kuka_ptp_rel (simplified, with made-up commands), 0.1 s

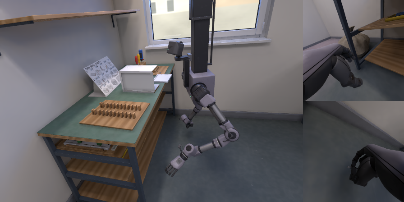R joints -30 3 64 -18 -64 154, 0 -379 71, 4 5 -100, -78 -62 -6, 0, tips 15 39 108, 21 54 109, 5 45 64, -12 42 58, -27 39 53. L joints -40 31 104 -39 -26 108, 331 432 338, 42 -13 -90, -71 -66 -24, 65, tips 15 -6 124, 24 -87 125, 5 -87 125, -14 -86 122, -36 -87 109. Torso joints 20. Base. Camera 389 1317 1417, 2 -88 -47, -99 4 -11

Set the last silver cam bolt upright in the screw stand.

L: GRIP(65.2)
